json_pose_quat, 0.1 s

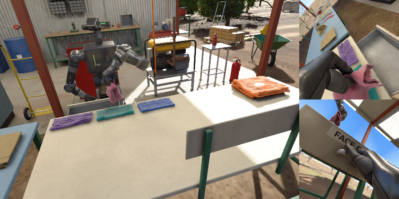R 233 -119 640, 92 3 -39, 39 -8 92, 0, tips 64 96 80, 23 81 105, 5 84 111, -13 83 106, -24 37 55. L 534 24 1012, 0 -2 -100, 0 100 -2, 0, tips 14 -36 123, 21 -50 125, 4 -51 127, -13 -48 122, -28 -49 109. Base. Camera 1762 17 1516, -85 20 -48, 26 96 -6
{"right": {"position": [0.233, -0.119, 0.640], "rotation": [0.365, 0.606, 0.572, 0.414], "gripper": 0.000, "thumb": [0.064, 0.096, 0.080], "index": [0.023, 0.081, 0.105], "middle": [0.005, 0.084, 0.111], "ring": [-0.013, 0.083, 0.106], "little": [-0.024, 0.037, 0.055]}, "left": {"position": [0.534, 0.024, 1.012], "rotation": [0.001, -0.001, 1.000, -0.009], "gripper": 0.000, "thumb": [0.014, -0.036, 0.123], "index": [0.021, -0.050, 0.125], "middle": [0.004, -0.051, 0.127], "ring": [-0.013, -0.048, 0.122], "little": [-0.028, -0.049, 0.109]}, "base": [0.000, 0.000, 0.000]}

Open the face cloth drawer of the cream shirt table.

{"right": {"position": [0.215, -0.118, 0.639], "rotation": [0.371, 0.605, 0.567, 0.418], "index": [0.023, 0.079, 0.104], "middle": [0.005, 0.083, 0.112], "ring": [-0.014, 0.078, 0.105]}, "left": {"thumb": [0.021, -0.076, 0.101], "index": [0.018, -0.024, 0.111], "middle": [0.005, -0.035, 0.117], "ring": [-0.012, -0.047, 0.122], "little": [-0.028, -0.050, 0.109]}}
